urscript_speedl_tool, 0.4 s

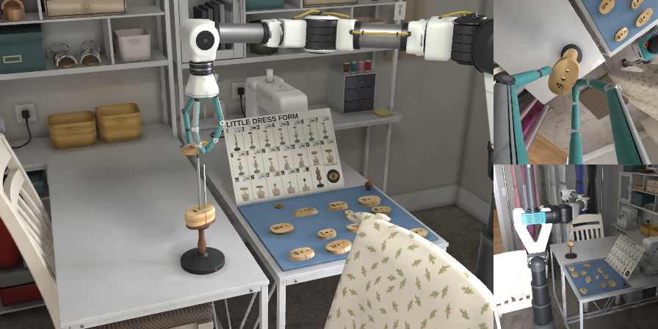R -121 568 1449, -1 100 0, 66 1 -75, 34, tips 0 -61 199, 4 2 200, -5 2 200. Base. Camera 1698, -1 39 92, 100 1 0

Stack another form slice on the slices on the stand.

speedl(in_tool([0.006, -0.006, 0.035, 0.00, 0.00, 0.00]), a=5)
rq_move(204)
set_thumb([0.000, 0.000, 0.000])
set_index([0.000, 0.000, 0.000])
set_middle([0.000, 0.000, 0.000])
set_base([0.000, 0.000, 0.000])
